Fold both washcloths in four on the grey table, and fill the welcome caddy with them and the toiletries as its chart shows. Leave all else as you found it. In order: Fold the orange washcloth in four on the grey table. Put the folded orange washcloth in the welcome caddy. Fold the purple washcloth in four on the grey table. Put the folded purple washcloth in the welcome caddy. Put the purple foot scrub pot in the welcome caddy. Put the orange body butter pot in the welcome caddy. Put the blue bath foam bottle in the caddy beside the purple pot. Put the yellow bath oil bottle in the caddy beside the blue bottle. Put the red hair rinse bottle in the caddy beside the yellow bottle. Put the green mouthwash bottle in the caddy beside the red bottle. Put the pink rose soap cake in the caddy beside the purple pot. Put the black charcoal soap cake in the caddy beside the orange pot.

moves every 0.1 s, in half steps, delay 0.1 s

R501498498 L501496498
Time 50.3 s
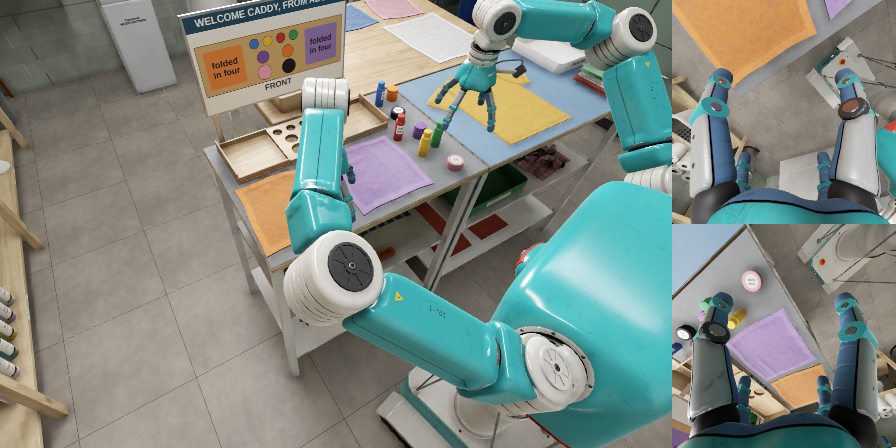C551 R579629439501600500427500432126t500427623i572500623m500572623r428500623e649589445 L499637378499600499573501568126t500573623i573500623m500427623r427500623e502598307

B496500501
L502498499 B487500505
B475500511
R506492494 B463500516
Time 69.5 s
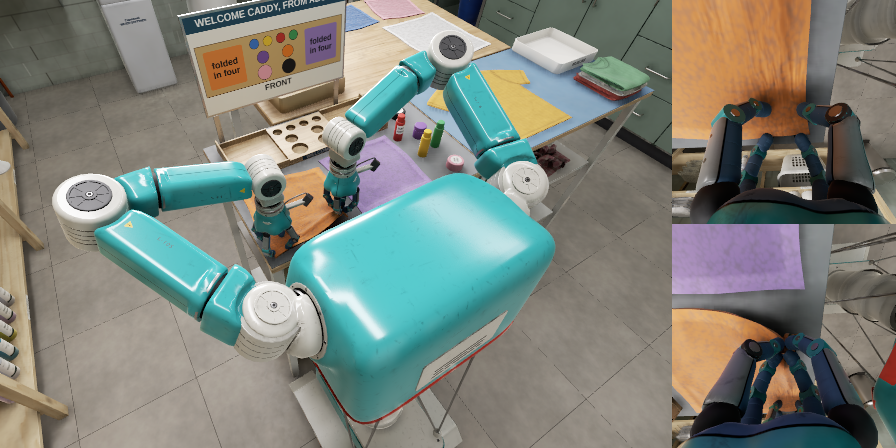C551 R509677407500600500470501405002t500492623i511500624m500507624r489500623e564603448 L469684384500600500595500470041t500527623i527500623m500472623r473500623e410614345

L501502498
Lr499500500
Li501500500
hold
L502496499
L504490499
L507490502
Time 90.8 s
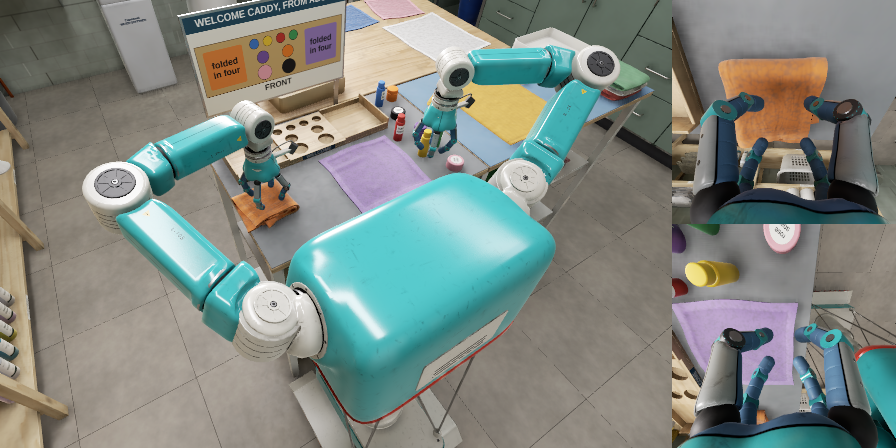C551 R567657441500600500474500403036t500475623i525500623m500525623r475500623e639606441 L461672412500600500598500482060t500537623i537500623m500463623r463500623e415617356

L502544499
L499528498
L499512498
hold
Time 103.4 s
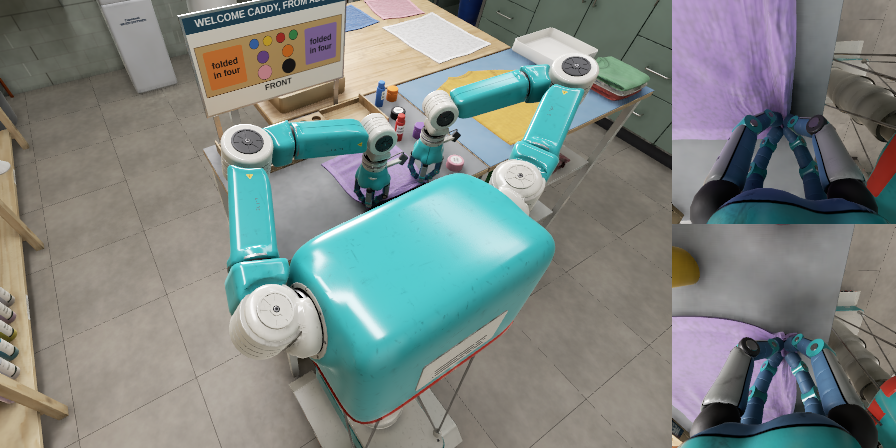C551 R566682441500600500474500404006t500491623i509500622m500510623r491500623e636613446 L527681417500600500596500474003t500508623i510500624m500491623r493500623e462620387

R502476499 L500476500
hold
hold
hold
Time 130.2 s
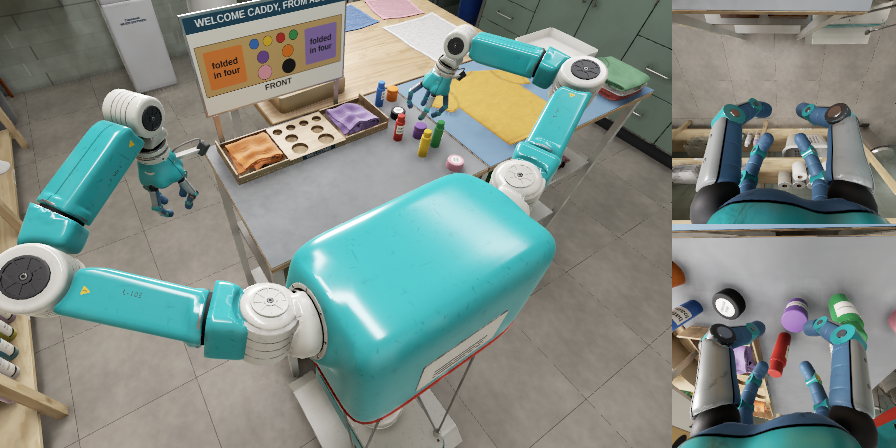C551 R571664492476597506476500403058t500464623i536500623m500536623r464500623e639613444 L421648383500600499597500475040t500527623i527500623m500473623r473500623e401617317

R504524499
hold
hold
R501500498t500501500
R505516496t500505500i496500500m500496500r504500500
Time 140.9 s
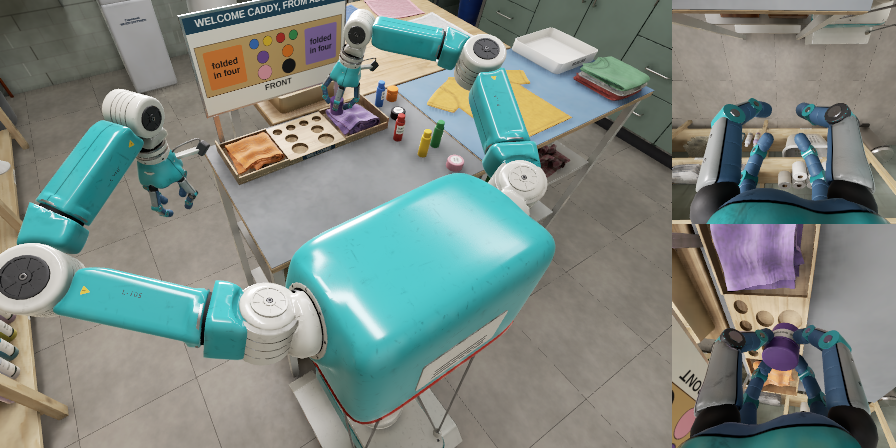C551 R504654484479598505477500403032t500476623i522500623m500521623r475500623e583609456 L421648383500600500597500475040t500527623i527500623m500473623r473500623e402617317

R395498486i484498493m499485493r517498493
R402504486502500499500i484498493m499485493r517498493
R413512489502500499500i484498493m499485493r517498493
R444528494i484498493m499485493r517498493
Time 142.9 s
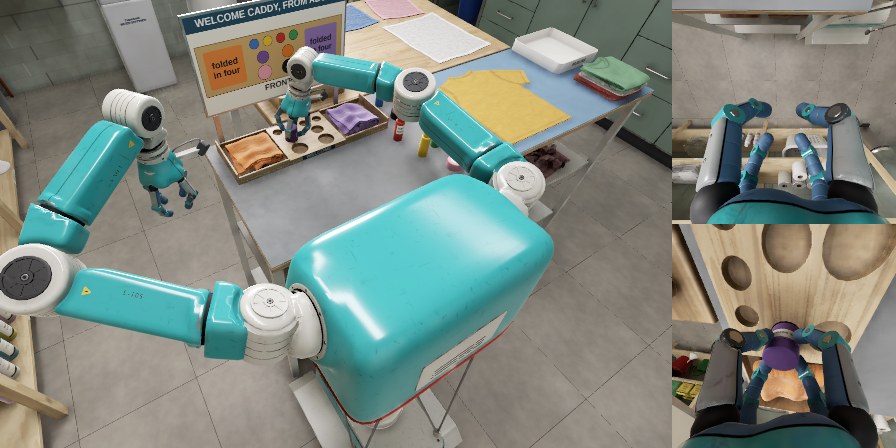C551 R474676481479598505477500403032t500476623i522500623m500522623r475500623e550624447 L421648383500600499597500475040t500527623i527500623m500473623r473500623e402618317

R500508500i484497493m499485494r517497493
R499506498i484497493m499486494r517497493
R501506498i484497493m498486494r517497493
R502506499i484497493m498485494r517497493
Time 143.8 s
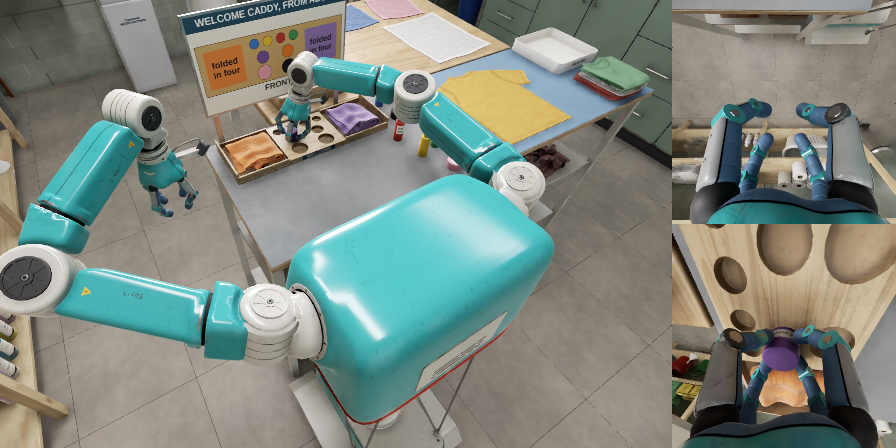C551 R474678481479598505477500403032t500476623i522500623m500522623r475500623e550625447 L421648383500600500597500475040t500527623i527500623m500473623r473500623e402618317

Ri484497493m498486494r517497493
Ri484497493m498486494r517497493
Ri484497493m498486494r517497493
Rt500507498i491498497m499492497r510498497
R499496498t500501500i499500500m500499500r501500500
Rt500499500i501500500m500501500r499500500
Rt500498500i502500500m500502500r498500500
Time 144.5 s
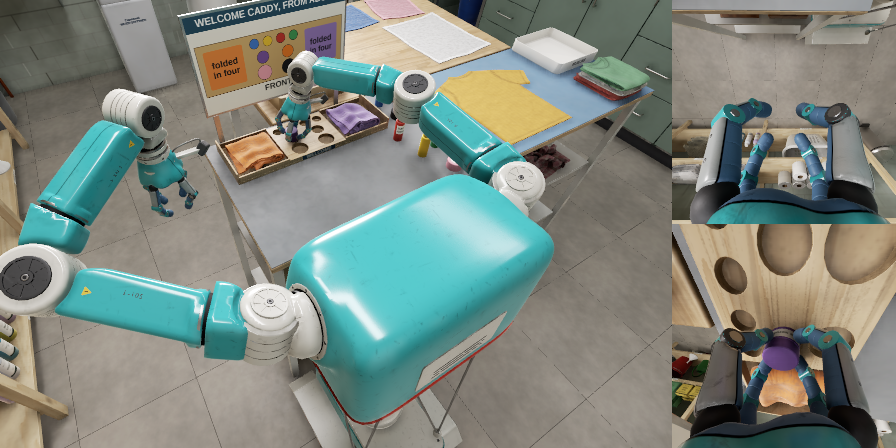C551 R474678481479598505477500403034t500475623i523500624m500523624r474500623e550625447 L421648383500600499597500475040t500527623i527500623m500473623r473500623e402618317

R502488499t500497500i503500500m500503500r497500500
R502466499t500493500i509500500m500510500r493500500
R510438505t500491500i511500500m500512500r491500500
R523418514502500499500r493500500
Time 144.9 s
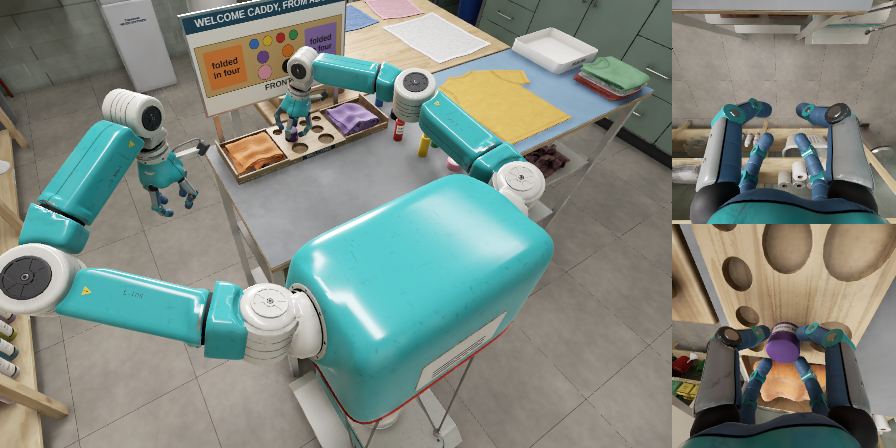C551 R474674481479598505477500403046t500469623i529500624m500529624r469500623e550624447 L421648383500600499597500475040t500527623i527500623m500473623r473500623e402618317

R540418530
R560436545504500501500r499500500
R575460554507500502500e568472531
R583480558507502502500e577480533
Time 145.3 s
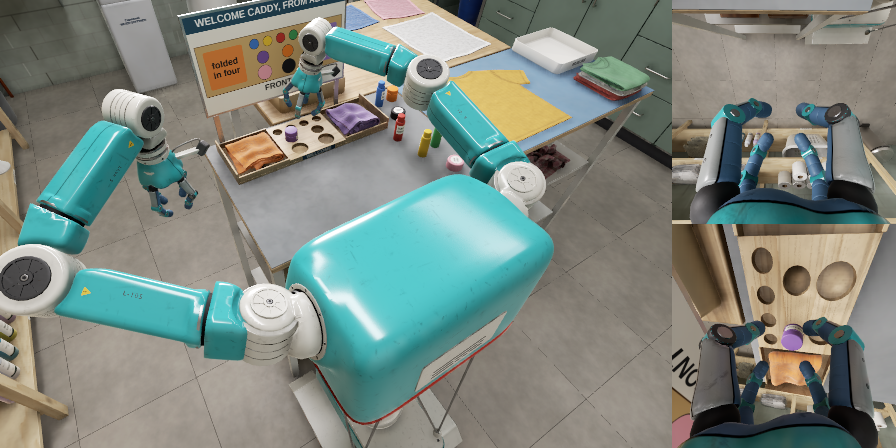C551 R484659489479597508477503403058t500464623i536500624m500536624r464500623e555617449 L421648383500600500597500475040t500527623i527500623m500473623r473500623e402618317

R585492560507502502500e574490532
R585498560507500502500
R586498562506500500500
R584496562506500500500
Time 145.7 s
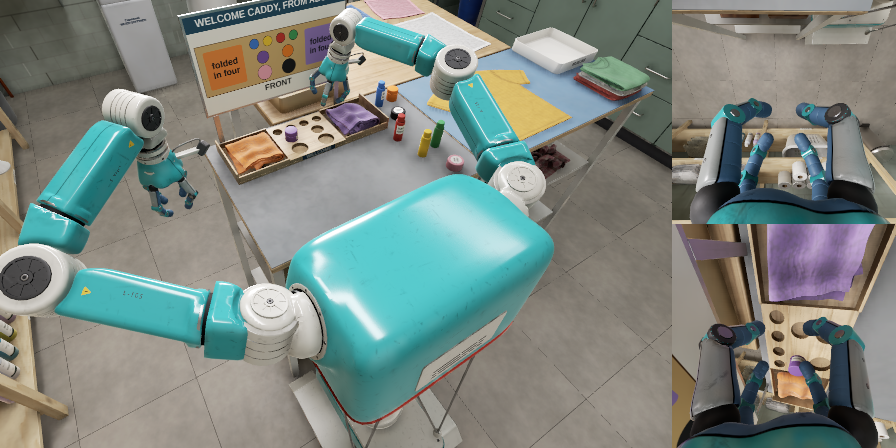C551 R499658501478597512476507403058t500464623i536500624m500536624r464500623e572614455 L421648383500600500597500475040t500527623i527500623m500473623r473500623e402618317

R583496560507500502500
R585496560507502502500
R586498562507502502500e547502509
R584496562507500502500e541500504
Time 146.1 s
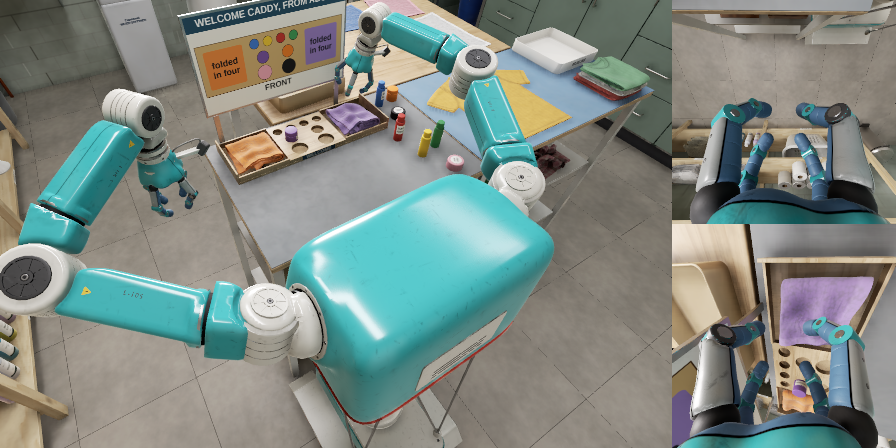C551 R520658516477596517475511404058t500464623i536500624m500536624r464500623e585616459 L421648383500600499597500475040t500527623i527500623m500473623r473500623e402618317

R586496562506500500500
R586498562506502500500
R586498562507502502500
R583498560507500502500
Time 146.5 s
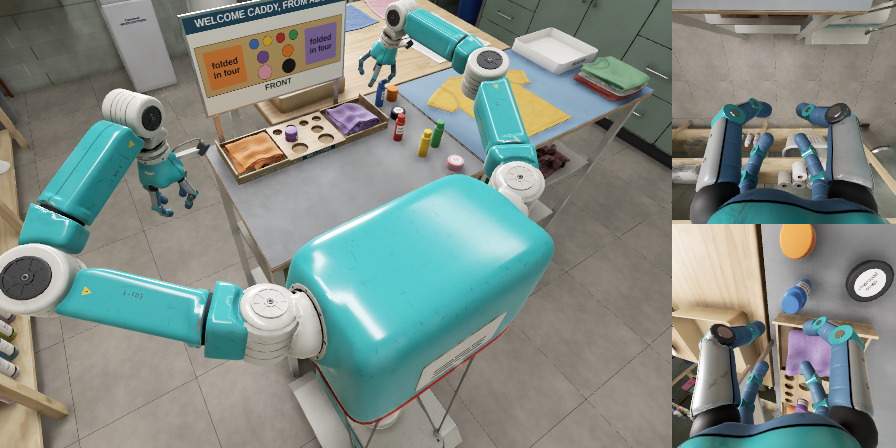C551 R538658529476595522474516405058t500464623i536500624m500536624r464500623e592617460 L421648383500600500597500475040t500527623i527500623m500473623r473500623e402618317

R578510556506500500500
R564530545506500500500
R545546532
R526550517502502501500
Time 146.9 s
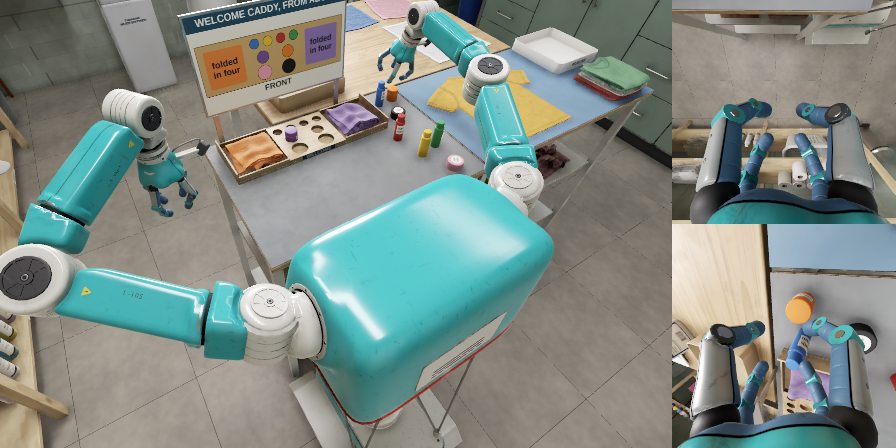C551 R553663541475593526475519405058t500464623i536500624m500536624r464500623e595622461 L421648383500600500597500475040t500527623i527500623m500473623r473500623e402618317

R510540505
R504520499
hold
R499496498
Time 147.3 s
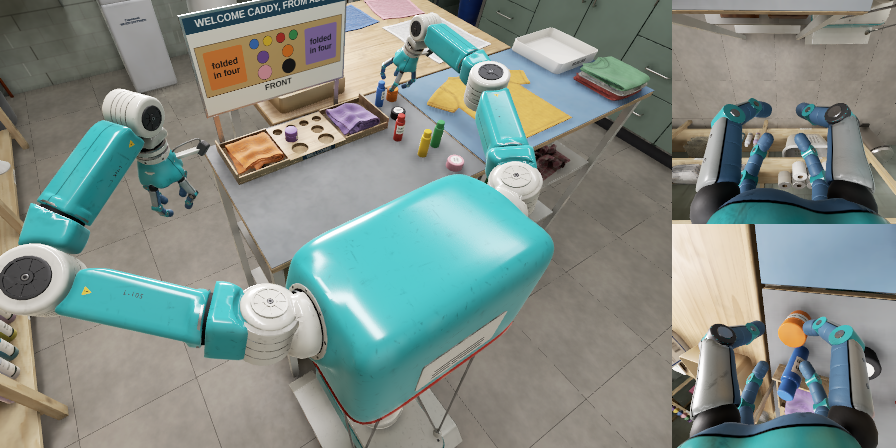C551 R555670542475593527474520406058t500464623i536500624m500536624r464500623e597626462 L421648383500600499597500475040t500527623i527500623m500473623r473500623e402618317

hold
hold
R499516498t500505500i494500500m500494500r505500500e502502499
R499536498
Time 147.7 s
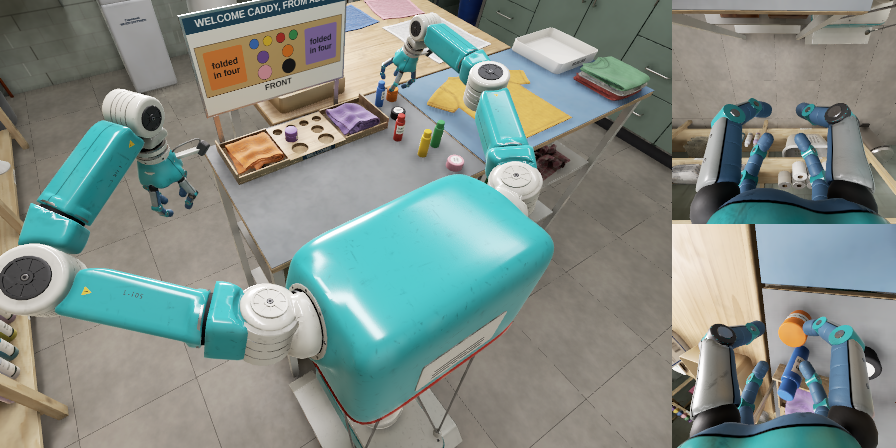C551 R555670542475593527474520406058t500464623i536500624m500536624r465500623e597626462 L421648383500600499597500475040t500527623i527500623m500473623r473500623e402618317

R500544500t500505500i494500500m500494500r505500500
R502540499t500505500i493500500m500494500r505500500
R499522498t500505500i493500500m500494500r505500500
Rt500505500i493500499m500494499r505500500
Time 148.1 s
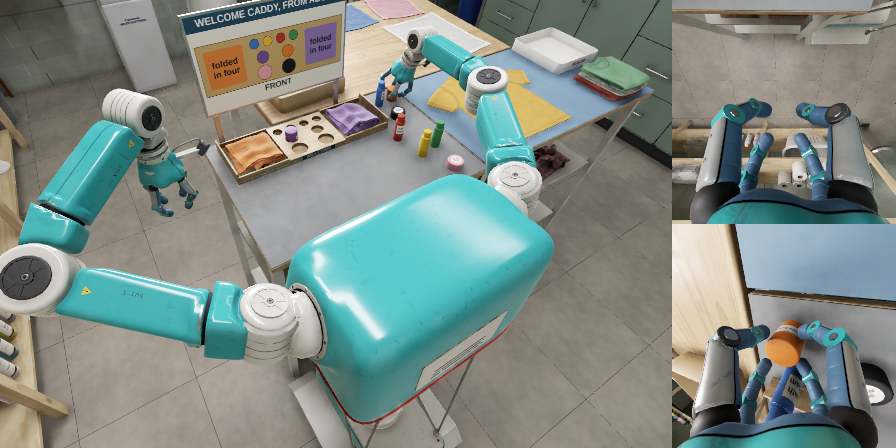C551 R555679542475593526474520406045t500471623i529500624m500529624r470500623e598629462 L421648383500600499597500475040t500527623i527500623m500473623r473500623e402618317

Rt500505500i493500499m500494499r505500500
Rt500505500i493500500m500494500r506500500
R501498498t500501500i498500500m500499500r502500500
Rt500505498i492500497m500493498r508500497
Rt500510496i486500493m500487494r515500494
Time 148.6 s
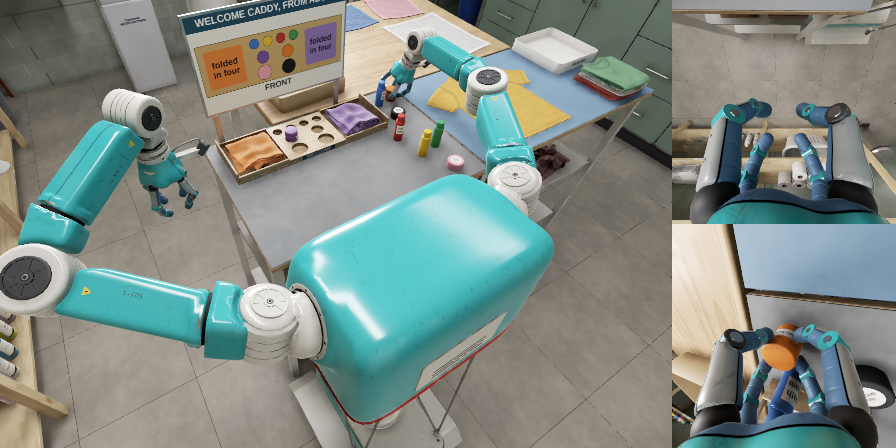C551 R555680542475593527474520406036t500475624i524500625m500524624r474500624e598630462 L421648383500600499597500475040t500527623i527500623m500473623r473500623e402618317

R502494499t500513494i482500491m500483492r519500492
R501470498r518500492
R499440498
R501412498t500511495
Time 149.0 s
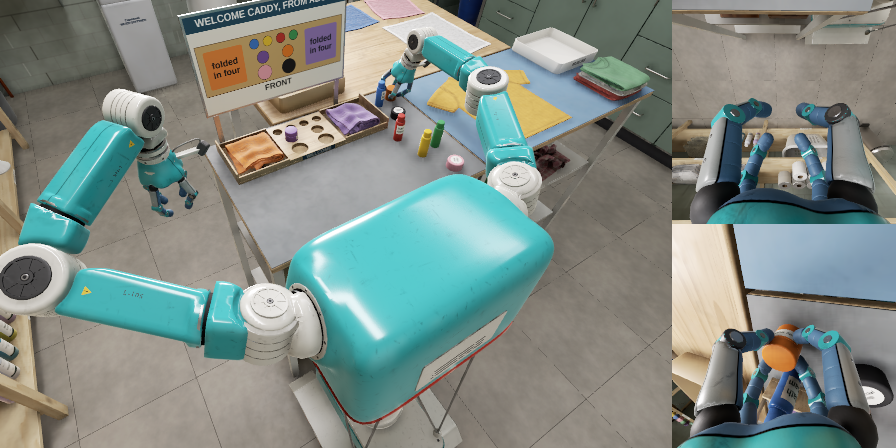C551 R555678542475593526474520406033t500476623i522500623m500523623r475500623e598629462 L421648383500600499597500475040t500527623i527500623m500473623r473500623e402618317

R496398495r517500493
R477406480
R452428460499498498500e495458491
R433460445e506464492
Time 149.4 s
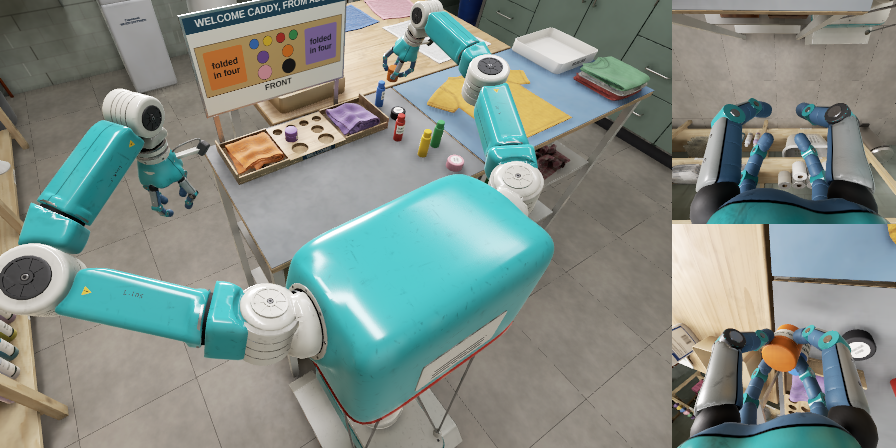C551 R553659541475593527474520406033t500476623i522500623m500523623r475500623e595621461 L421648383500600499597500475040t500527623i527500623m500473623r473500623e402618317

R419484435498500499500e504474493
R414496430
R413496428498500499500
R413498428498500499500
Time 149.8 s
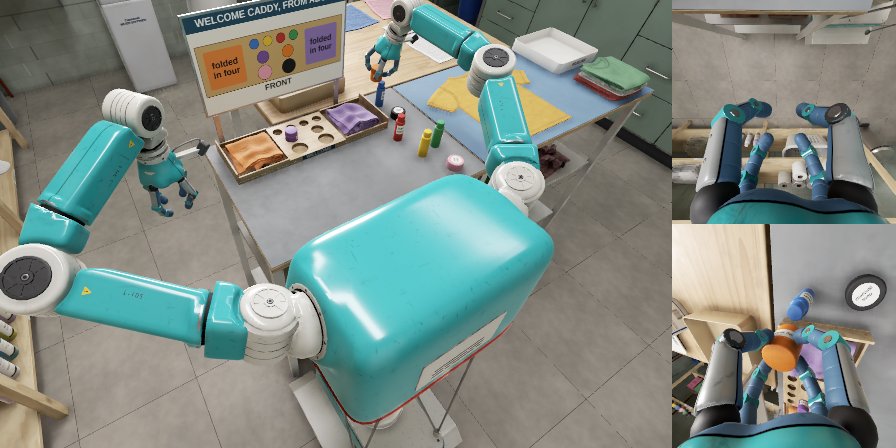C551 R537654528476594525474519405033t500476623i522500623m500523623r475500623e595615459 L421648383500600499597500475040t500527623i527500623m500473623r473500623e402618317

R414496430498500499500
R414496430e455484495
R413496428498500499500e451484490
R413496428e443488490
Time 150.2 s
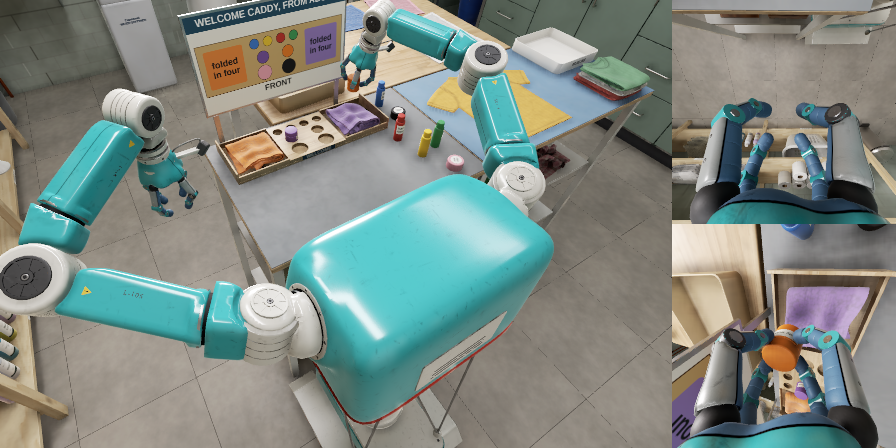C551 R518654513478594524474518405033t500476623i522500623m500523623r475500623e588612458 L421648383500600499597500475040t500527623i527500623m500473623r473500623e402618317

R414498430498500499500e440494487
R417502433e437496486
R424512437498500499500e441502485
R449528457
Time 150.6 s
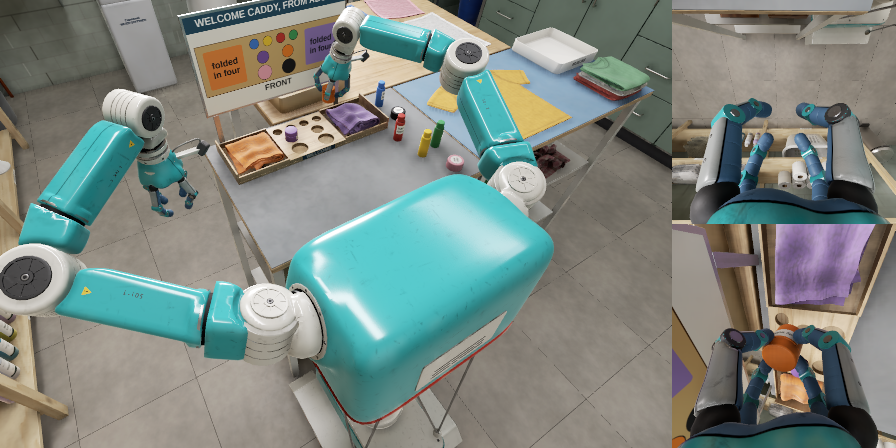C551 R499655498479595523474517405033t500476623i522500623m500523623r475500623e575610455 L421648383500600499597500475040t500527623i527500623m500473623r473500623e402618317

R477546478
R494556494
R499554498
R501548498
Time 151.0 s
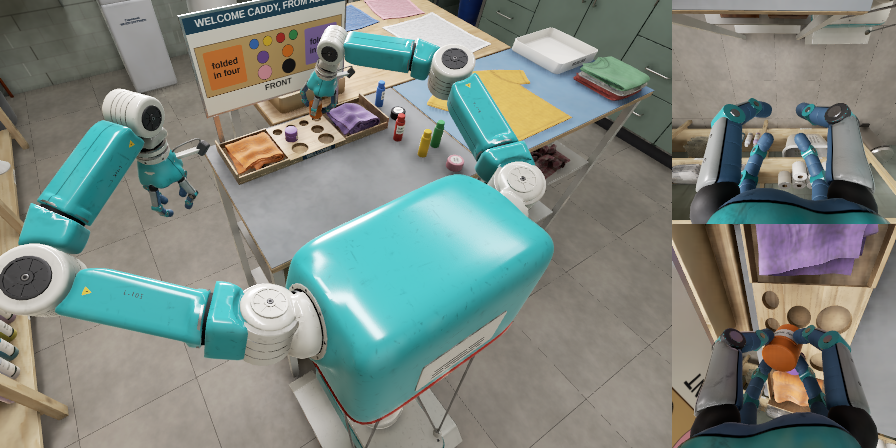C551 R492664493479595522474517405033t500476623i522500623m500523623r475500623e570614455 L421648383500600499597500475040t500527623i527500623m500473623r473500623e402618317

R502542499
R502524499
hold
hold
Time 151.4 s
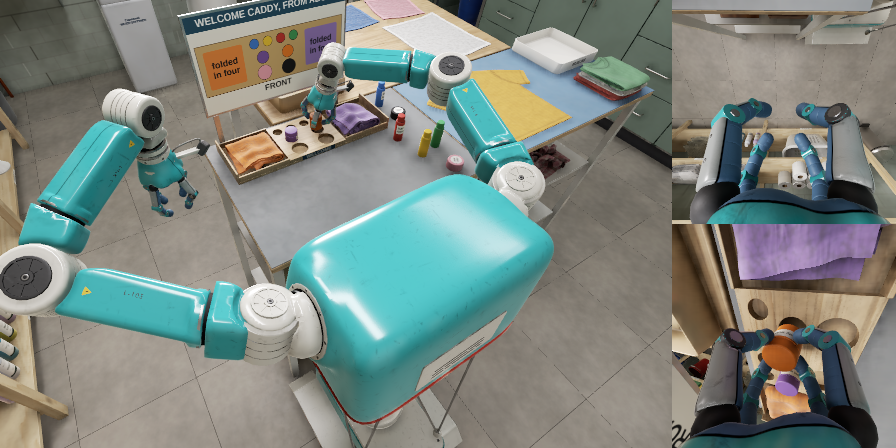C551 R492674493479595522474516405033t500476623i522500623m500523623r475500623e571619456 L421648383500600499597500475040t500527623i527500623m500473623r473500623e402618317

hold
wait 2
R504498499
R508500500
R509502501
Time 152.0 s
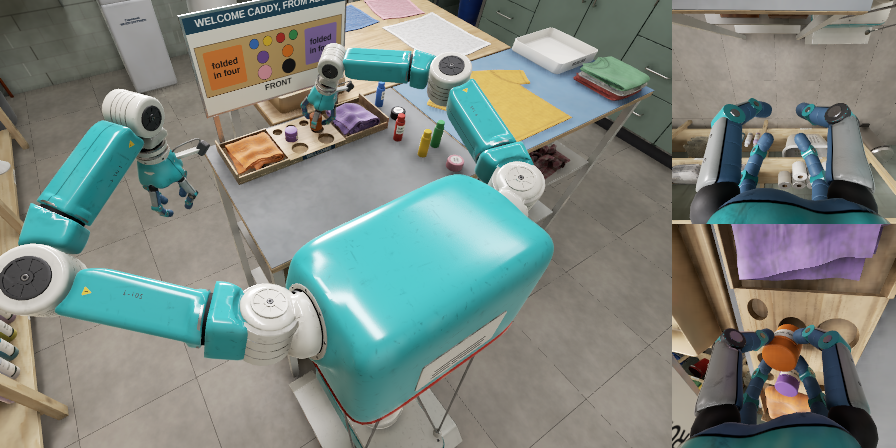C551 R492673493479595522474517405033t500476623i522500623m500523623r475500623e571619456 L421648383500600499597500475040t500527623i527500623m500473623r473500623e402618317

R506504500
R501506498
R501506498e500500500
R501506498e496496499
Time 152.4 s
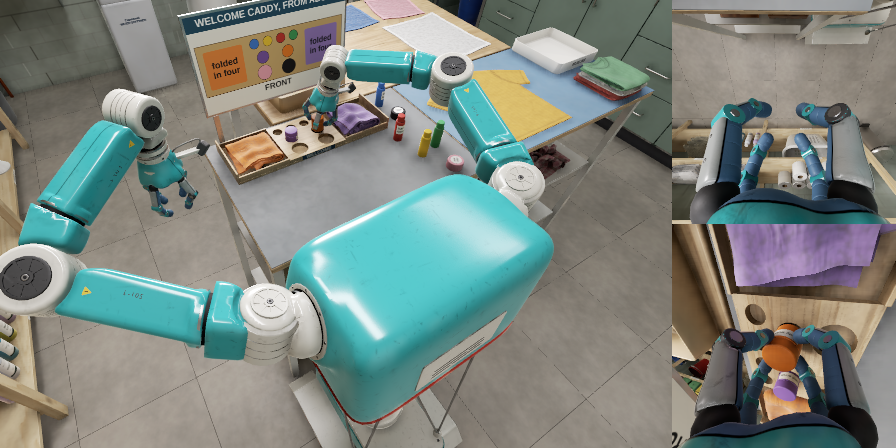C551 R493675493479595522474517405033t500476623i522500623m500523623r475500623e572619457 L421648383500600499597500475040t500527623i527500623m500473623r473500623e402618317

R501506498
R501506498
R502506499
R502504499
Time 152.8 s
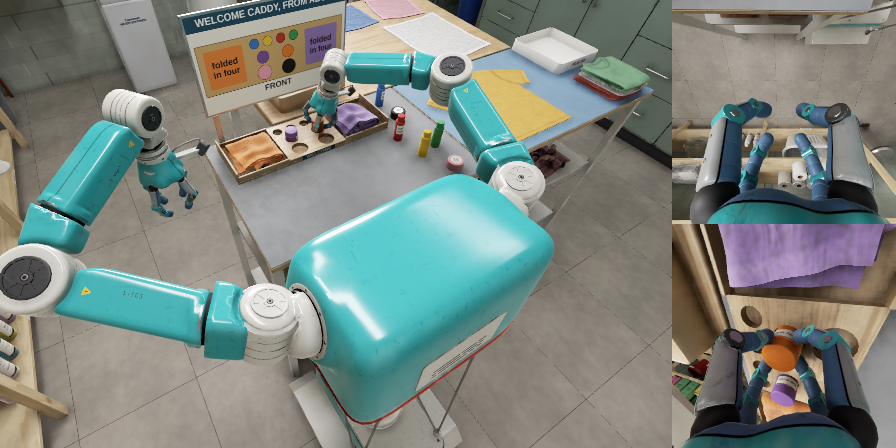C551 R493677493479595522474517405033t500476623i522500623m500523623r475500623e572619457 L421648383500600499597500475040t500527623i527500623m500473623r473500623e402618317

hold
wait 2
Rt500505498i491500497m500492497r509500497
Rt500501500i499500500m500499500r501500500
Rt500499500i501500500m500501500r499500500
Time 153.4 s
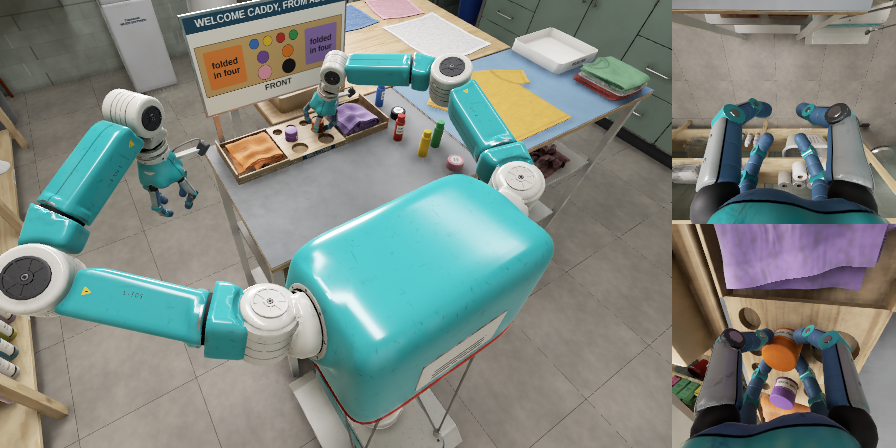C551 R493678493479595522474517405034t500476623i523500624m500523623r475500623e572620457 L421648383500600499597500475040t500527623i527500623m500473623r473500623e402618317

R500494500t500498500i502500500m500503500r498500500
R502474499t500496500i503500500m500503500r497500500
R504448501t500493500i509500500m500508500r493500500
R515422508502498501500m500507500r495500500
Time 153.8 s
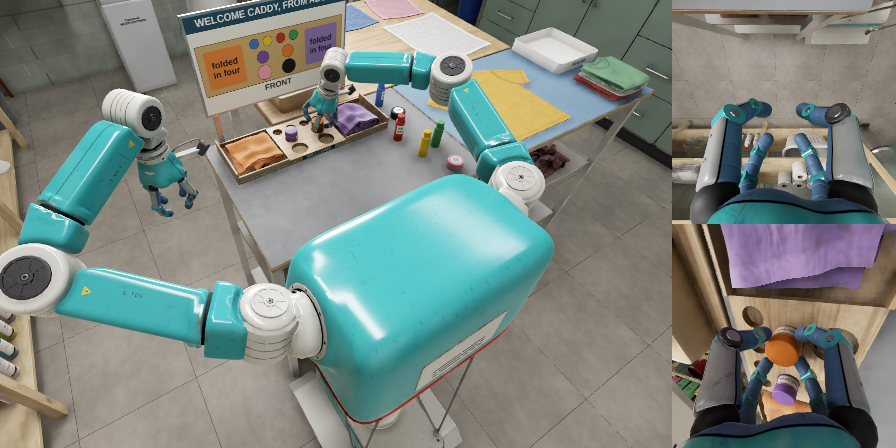C551 R493675493479595522474517405041t500472623i526500624m500526623r472500624e572619457 L421648383500600499597500475040t500527623i527500623m500473623r473500623e402618317

R529412518505496503500i506500499
R548422535506492505500i502500499
R565442549508490506500e562480506
R577468560511490507500e572492509
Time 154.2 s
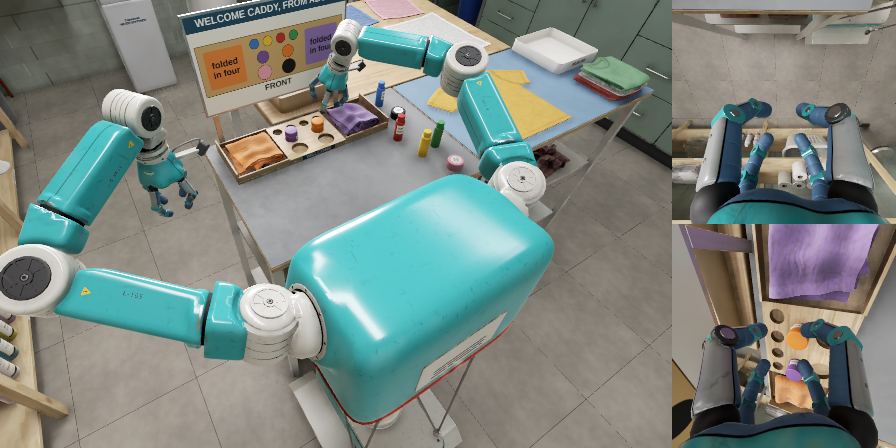C551 R501659499476594524478519404052t500467623i533500623m500532623r468500624e578613457 L421648383500600500597500475040t500527623i527500623m500473623r473500623e402618317

R582484563511490509500e578502510
R584494564511488509500e578510508
R584496564511488509500
R584498562511488509500
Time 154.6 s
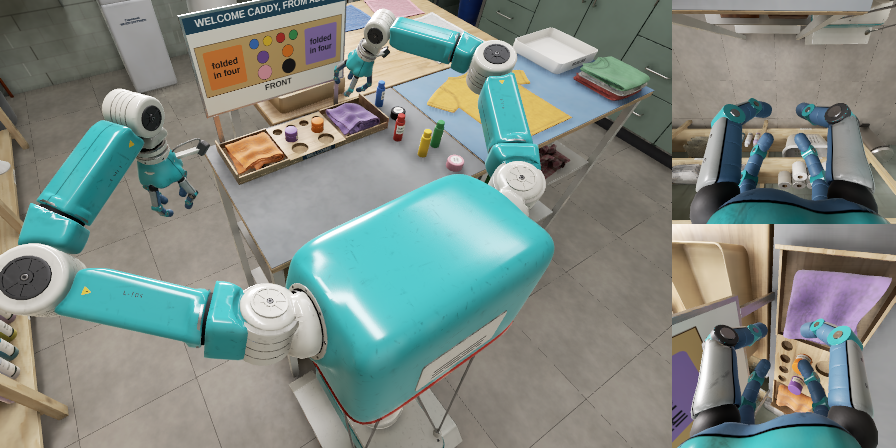C551 R518656513468590530485526405052t500467623i533500623m500533623r468500624e594612458 L421648383500600499597500475040t500527623i527500623m500473623r473500623e402618317

R584498564511488509500
R584498564511488507500
R579498562511490507500
R563504548511492507500e534512496
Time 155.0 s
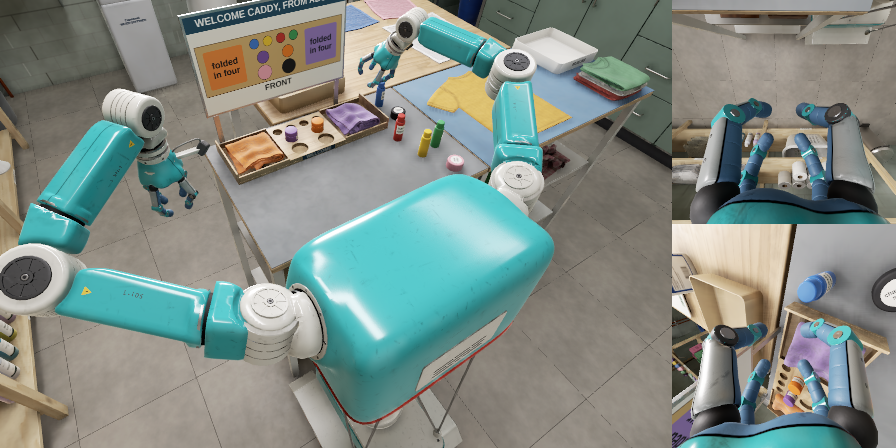C551 R536656527459585533491532406052t500467623i533500623m500533623r468500624e607617459 L421648383500600499597500475040t500527623i527500623m500473623r473500623e402618317

R545510532507494504500
R523506514
R507502504
hold
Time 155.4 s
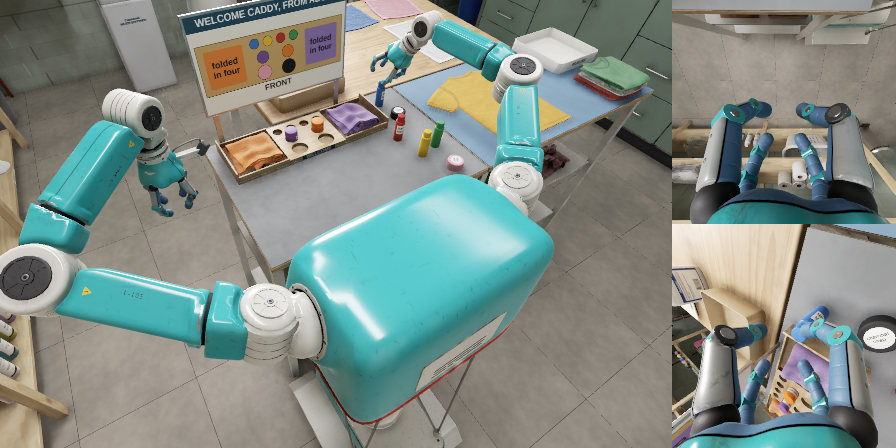C551 R544658533456583535494536407052t500467623i533500623m500533623r468500624e612620458 L421648383500600499597500475040t500527623i527500623m500473623r473500623e402618317

hold
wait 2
R499496496
hold
hold
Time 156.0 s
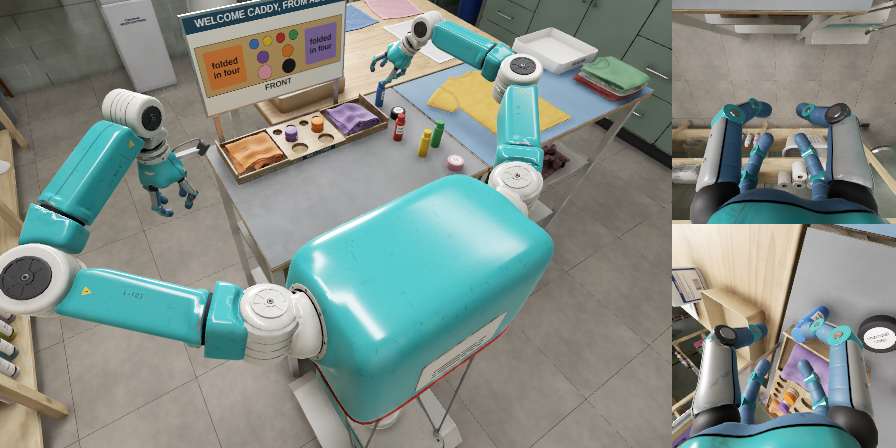C551 R543658533456583535494536407052t500467623i533500623m500533623r468500624e612620458 L421648383500600499597500475040t500527623i527500623m500473623r473500623e402618317

hold
R501514498t500505500i495500500m500495500r506500500
R503534497
R504548499t500505500m500495500r506500500
R502552499t500505500i495500500m500495500r506500500
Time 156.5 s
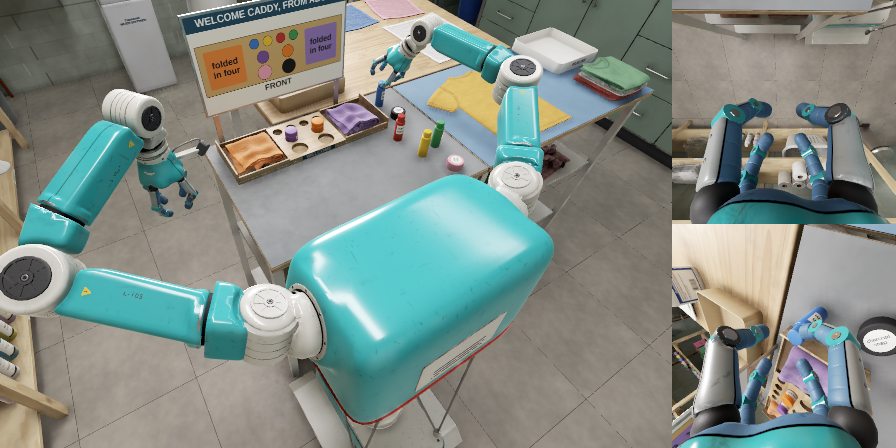C551 R543660533456583535494536407047t500470623i531500623m500531623r470500624e613621458 L421648383500600500597500475040t500527623i527500623m500473623r473500623e402618317

R501548498t500505500i495500500m500495500r506500500
R501540498t500505500i495500500m500495500r506500500
R501520498t500505500i495500500m500495500r506500500
Rt500505500i495500500m500495500r506500500
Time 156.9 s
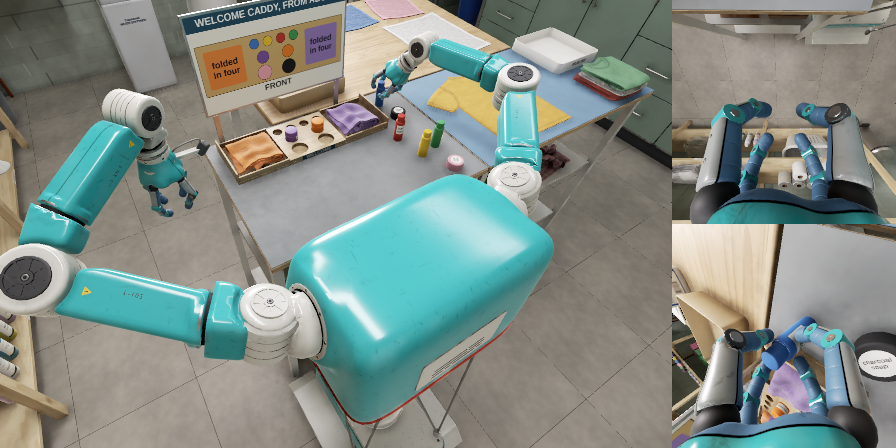C551 R544672533456583535494536407034t500477623i524500623m500524623r478500624e614626459 L421648383500600499597500475040t500527623i527500623m500473623r473500623e402618317

Rt500505500i498500500m500494500r506500499
R502498499t500499500i501500500m500494500r501500499
Rt500504498i494500498m500495498r507500497
Rt500509496i488500495m500490495r512500494
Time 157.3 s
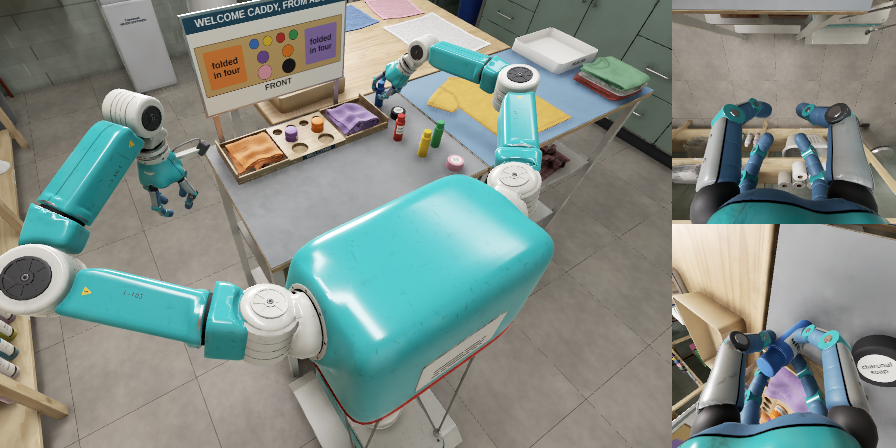C551 R544673533456583535494536407028t500479624i523500624m500520624r480500624e614626459 L421648383500600500597500475040t500527623i527500623m500473623r473500623e402618317

Rt500511496i486500495m500489494r514500494
R499494498t500509496i487500495
R497474497m500489495
R493450496
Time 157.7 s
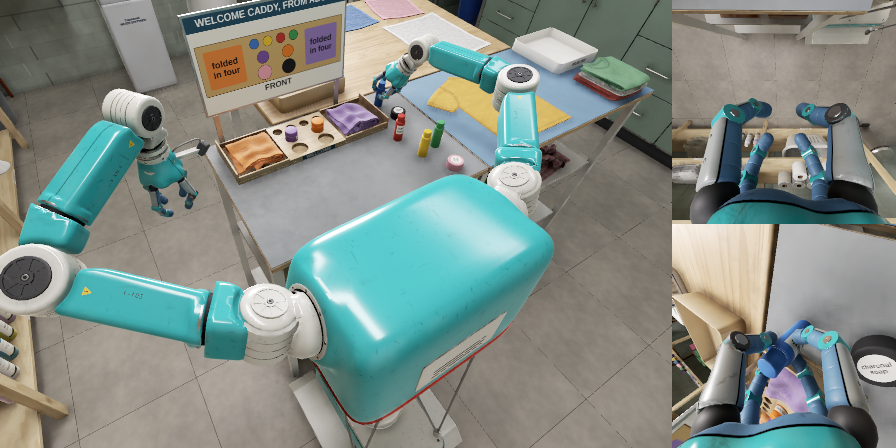C551 R544673532456583535494536407025t500481623i521500623m500519623r482500623e614626459 L421648383500600499597500475040t500527623i527500623m500473623r473500623e402618317

R477430486e488466495
R456426474498500499500
R433446460
R416474452497500497500
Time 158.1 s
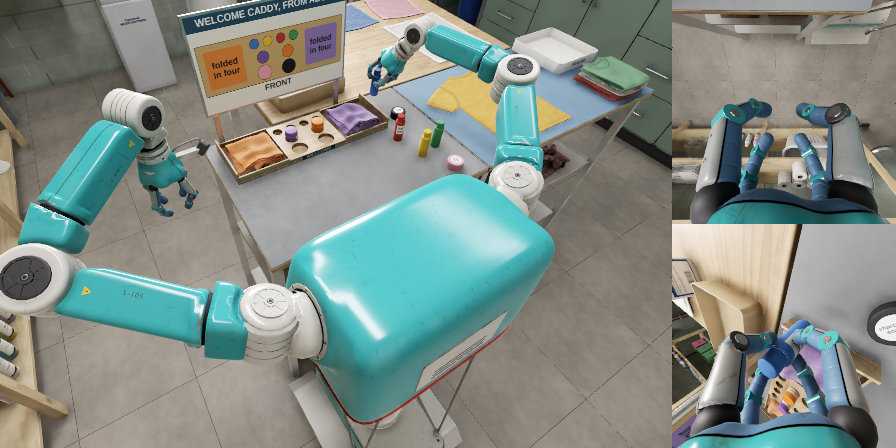C551 R537659529457583534494535407025t500481623i521500623m500519623r482500623e611620459 L421648383500600500597500475040t500527623i527500623m500473623r473500623e402618317

R411490450497500497500
R410494450497500497500e442484501
R411496448497500497500
R411496448497500497500
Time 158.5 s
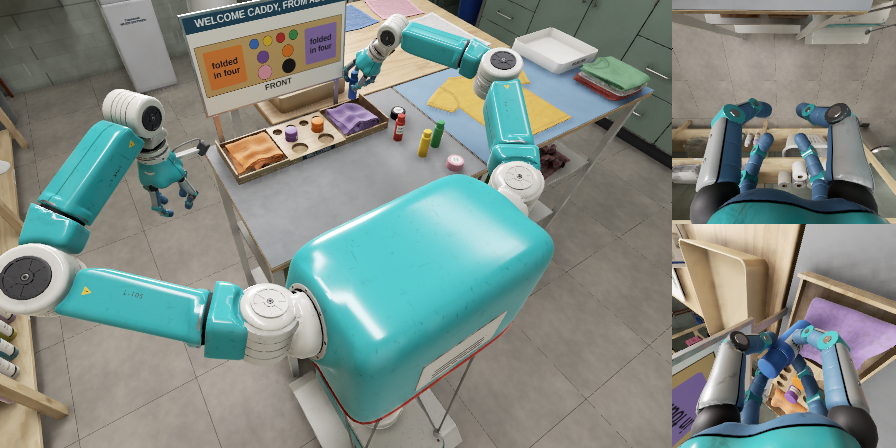C551 R518658519459585532495533406025t500481623i521500623m500519623r482500623e600617460 L421648383500600499597500475040t500527623i527500623m500473623r473500623e402618317

R411498450497498497500
R410496450499498496500
R411496448499500496500e421488487
R411496448497500497500
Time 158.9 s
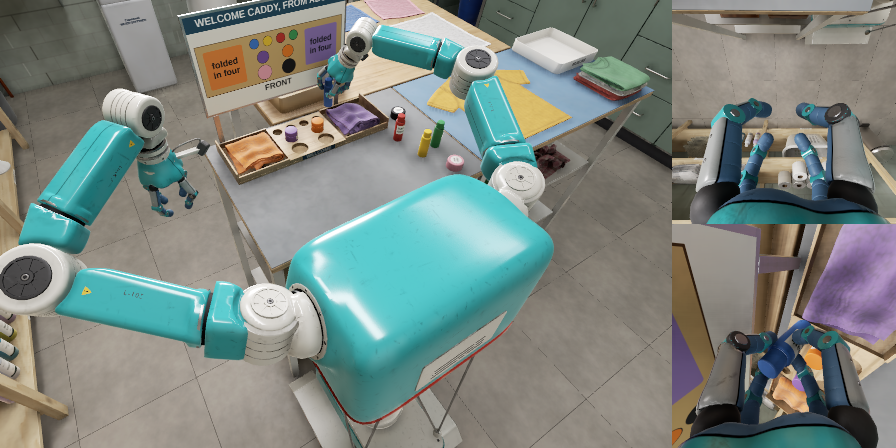C551 R498658508461587530496531405025t500481623i521500623m500519623r482500623e585616459 L421648383500600499597500475040t500527623i527500623m500473623r473500623e402618317

R411494450497500497500
R411498450497500497500i487499494m501488494r512499495
R411498450497500497500i487499494m501488494r512499495
R413500449497500497500i487499494m501489494r511499495
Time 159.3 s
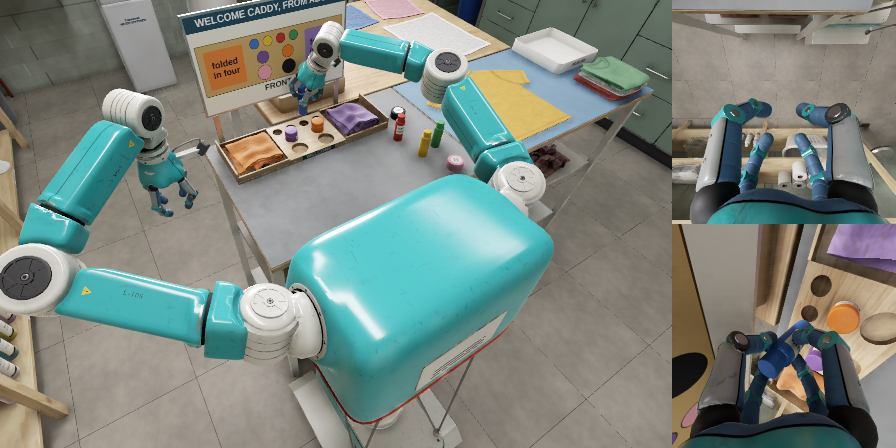C551 R479658497464589528497529404025t500481623i521500623m500519623r482500623e566615454 L421648383500600499597500475040t500527623i527500623m500473623r473500623e402618317

R421510453i487499494m501489495r512499495
R436524461499500498500i487499494m501489495r511499495
R462536478t500509496i487499494m501488495r512499495
R484540490i486499494m501488495r512499495
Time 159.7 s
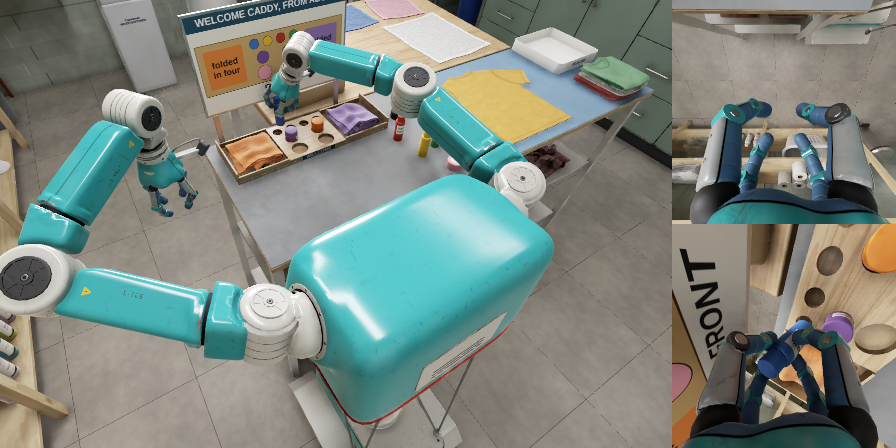C551 R463662488466590527498528404025t500481623i521500623m500519623r482500623e548619445 L421648383500600499597500475040t500527623i527500623m500473623r473500623e402618317

R498524499i486499494m502488495r512499495
R499506498i486499494m502487494r513499495
R499496498500500500500t500510496i485499494m502487494r513499495
R501496498i485499494m502487494r513499495e497492497
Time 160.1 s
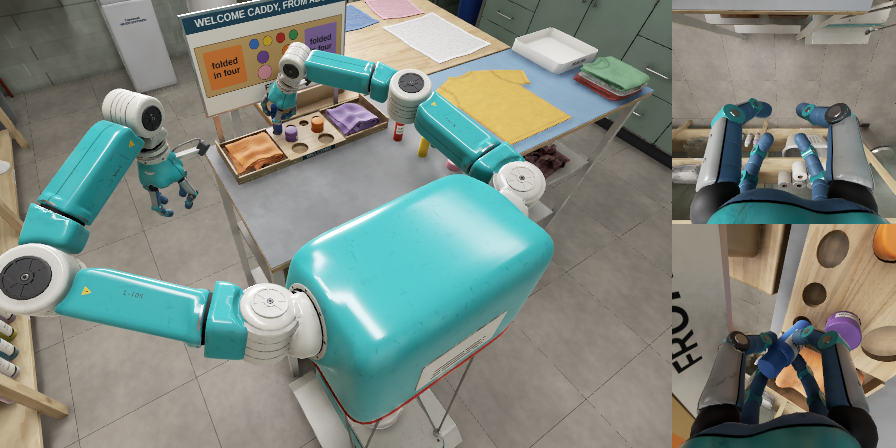C551 R462667488465590527497528404025t500481623i521500623m500519623r482500623e546623444 L421648383500600499597500475040t500527623i527500623m500473623r473500623e402618317

Rt500510495i485499493m502486493r514499494
Ri484499492m502486493r514499493
Ri484499492m502486493r514499493
Rt500511495i484499492m502485493r514499493
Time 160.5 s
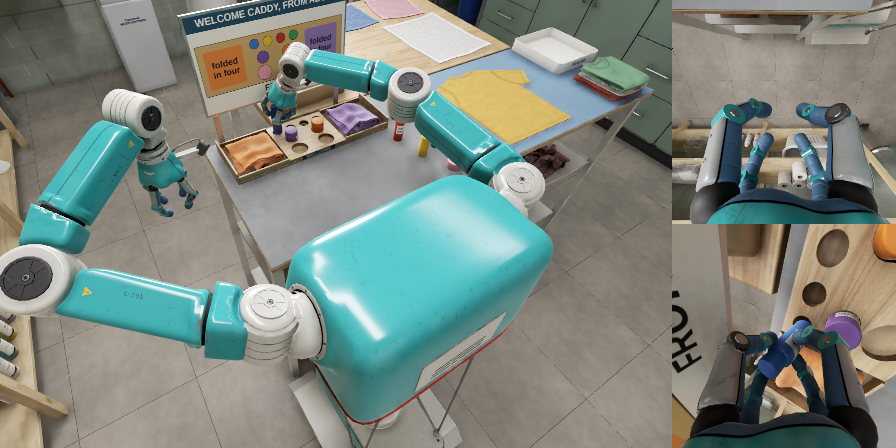C551 R462667488466590527497528404025t500481623i521500623m500519623r483500623e546622443 L421648383500600499597500475040t500527623i527500623m500473623r473500623e402618318

Ri483499492m502485493r514499493
R502498499i483499492m502485493r515499493
Ri483499492m502485493r515499494
R504496499i482499491m502484492r515499493
Ri482499492m502484493r516499493
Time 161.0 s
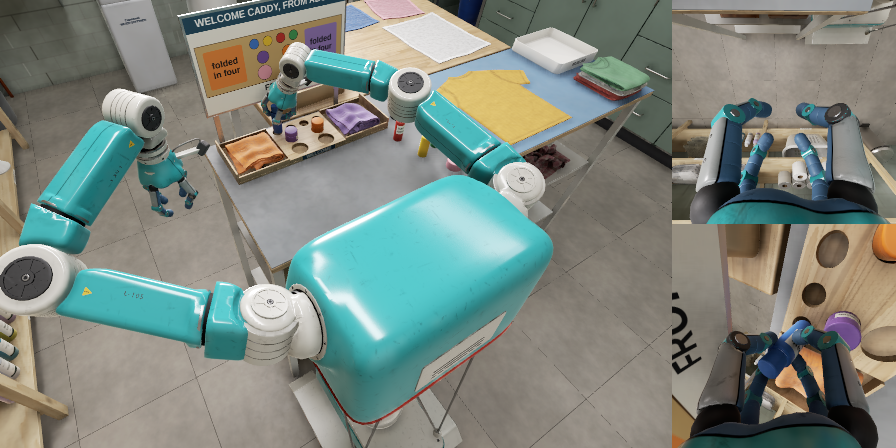C551 R462667488466590527497528404024t500481623i521500623m500519623r483500623e546622444 L421648383500600499597500475040t500527623i527500623m500473623r473500623e402618318

R502496499i482499492m502484493r516499493
Ri482499492m502484493r515499493
R500500500502500501500i482499492m502484492r515499493
R500502500507500504500i482499492m502484492r515499493
